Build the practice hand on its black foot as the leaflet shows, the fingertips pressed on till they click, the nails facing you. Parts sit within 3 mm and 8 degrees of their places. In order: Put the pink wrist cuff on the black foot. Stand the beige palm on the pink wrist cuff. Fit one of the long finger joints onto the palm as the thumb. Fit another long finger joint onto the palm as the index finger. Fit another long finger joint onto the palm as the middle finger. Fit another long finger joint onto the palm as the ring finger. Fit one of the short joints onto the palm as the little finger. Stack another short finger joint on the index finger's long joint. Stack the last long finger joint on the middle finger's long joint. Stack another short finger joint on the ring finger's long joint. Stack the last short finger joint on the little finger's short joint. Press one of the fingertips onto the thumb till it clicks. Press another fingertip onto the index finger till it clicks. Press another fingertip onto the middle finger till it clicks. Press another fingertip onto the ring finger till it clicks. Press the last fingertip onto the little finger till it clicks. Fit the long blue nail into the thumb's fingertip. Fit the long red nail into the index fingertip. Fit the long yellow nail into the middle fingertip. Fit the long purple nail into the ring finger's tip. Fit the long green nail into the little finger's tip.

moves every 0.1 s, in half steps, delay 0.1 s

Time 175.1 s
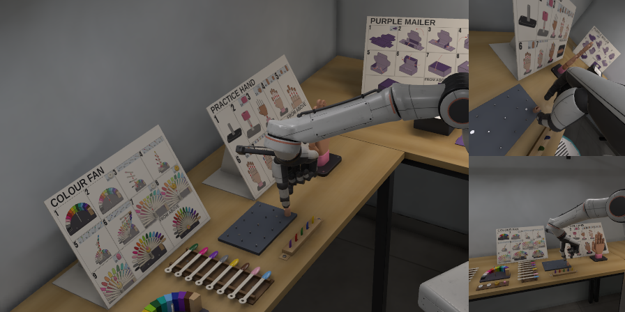C531 R522784664501600500523500597023t521536676i522598679m509561605r486557594l470556585e615689609

hold
hold
hold
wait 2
R502510500t500504500i500493499
R504522501500500502500
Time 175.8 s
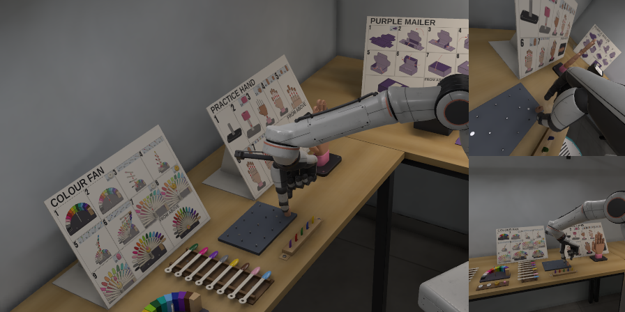C531 R521787664501600500524500597023t521536676i522598679m509561605r486557594l470556585e613690609

R504528501i500494500
R502526500t500503500i500496500
R500520498t500503500i500496500
R502512498i500494500
Rt500503500
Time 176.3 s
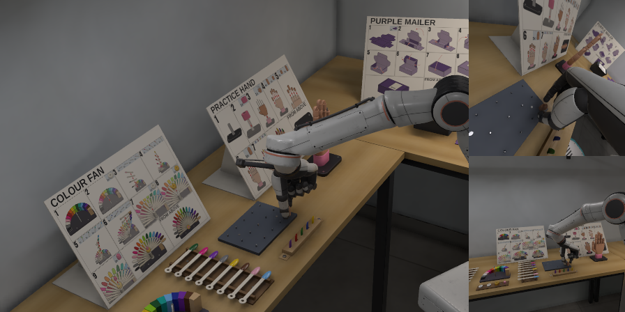C531 R522793664501600500524500597014t522541676i522590678m509561605r486557594l470556585e612691609

Rt500503500i501495500
Rt500504500i501494500
Rt500504500
Ri500495500
Rt499500500i500498499
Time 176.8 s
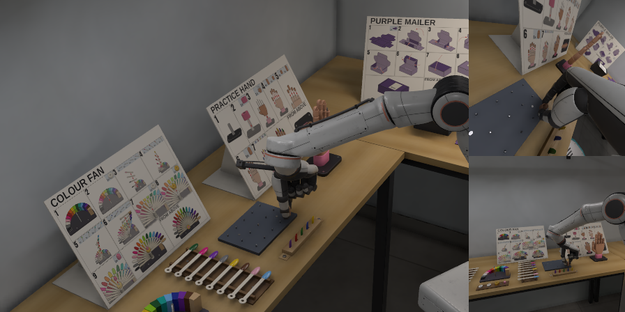C531 R522794664500600500524500597005t522545676i523582679m509562606r486557594l470556585e612691609

R502498500500496500500t500503499i501494498m500500498r500500499l500500499
R502498500500488500500t500507498i501491497m500499495r500500496l500500496
R502496498500478500500t501510497i501490497l501500496
R500496498500468500500m500500495r500500496l501501496
R500496498500462502500t501510498i502490497m500500495r500500496l501501496
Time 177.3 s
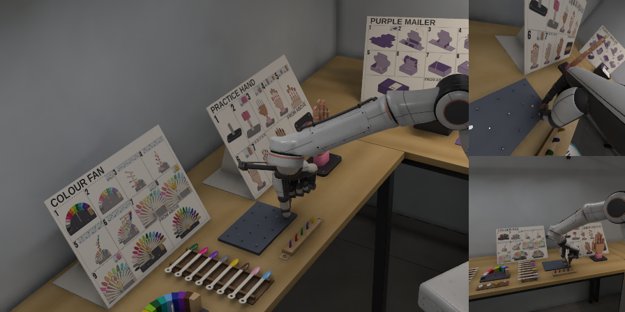C531 R522794665501600500512500599003t521546676i523580678m509561601r486557590l470556581e615689609

R502496498500454502500t501509498r500500496
R502496498500450502500m500500496r500501496l500501497
R502498498500448502500m500500496r500501496l500501497
R502498498500442502500
R502496498500440502500m500500496r499501496l500501497
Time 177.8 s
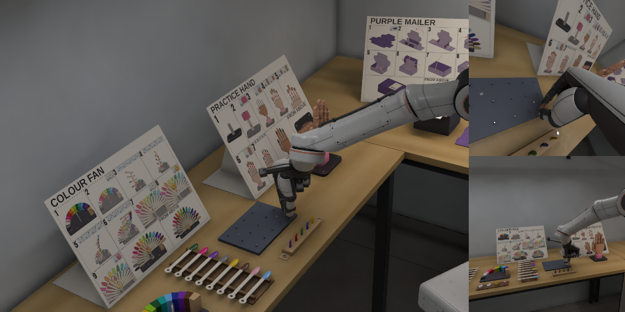C531 R521794664501600500472501596003t521547676i523580678m509562595r486558585l470558576e624685608

R502496498500440502500
R502498498500446502500m500501497r499501497l500501498
R502498498498454502500m500501497r500502498
R502498498498460502500
R504496501497464504500t502509498m500501498r500502499l500500499
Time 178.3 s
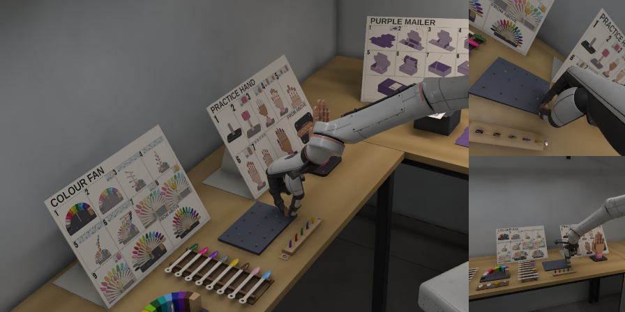C531 R521794664502600500427501569004t521547676i523581678m509563591r486559580l469559573e632683609

R504496501497466504500
R504498501500468502500
R502500498500468500500
R502498498498468502500
R502498498498466502500
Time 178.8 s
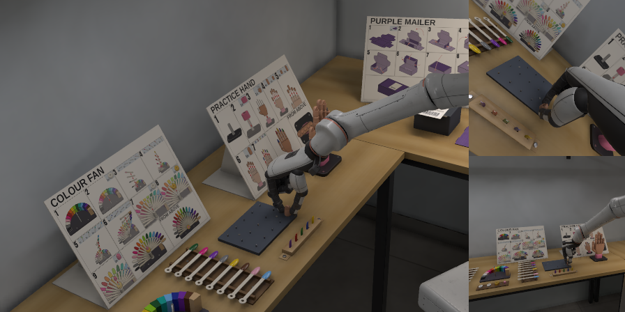C531 R521794664501600501409501542004t522547676i523580678m509564589r486560579l468559572e634683611

R504498501498466502500
R502498498498462500500
R502498498498456500500
R502498498498454502500
R502498500498456502500
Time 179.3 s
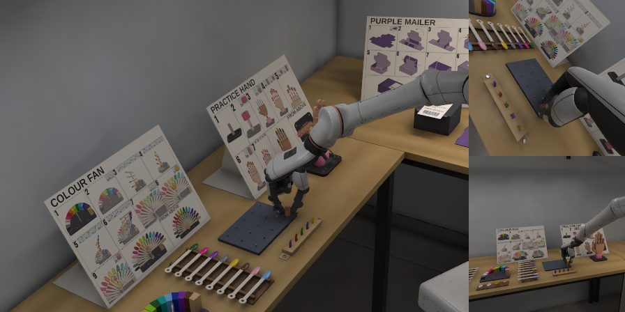C531 R521794664501600501400501507004t522547676i523581678m509564589r486560579l468559572e631684615

R502498500498462502500
R502498498496468501500
R504498499496478499500
R504500501498490500500
R502500500
